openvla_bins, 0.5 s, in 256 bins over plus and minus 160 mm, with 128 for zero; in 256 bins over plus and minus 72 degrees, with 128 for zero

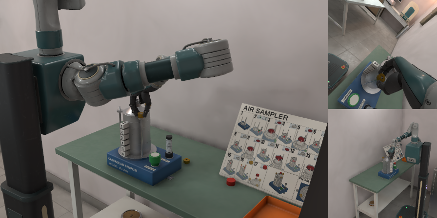R -86 16 1426, 0 94 34, -83 -19 52, 19, tips 16 31 123, 24 64 125, 6 66 125, -10 43 56, -22 42 51. Base. Camera 772, -1 -94 -35

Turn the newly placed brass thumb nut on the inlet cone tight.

128 128 128 128 126 127 66 128 109 134 129 138 130 128 138 131 128 128 128 128 128 128 128 128 128
